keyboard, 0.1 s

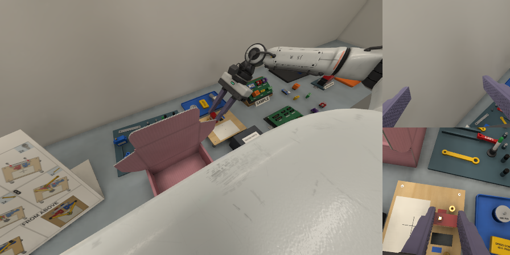R 105 431 382, -44 87 -24, -48 0 88, 39. L -425 -4 68, 11 28 95, 98 13 -15, 128. Base. Head -30 54. Camera 509, 0 81 58, 100 0 0

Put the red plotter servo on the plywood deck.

R> f2 x38
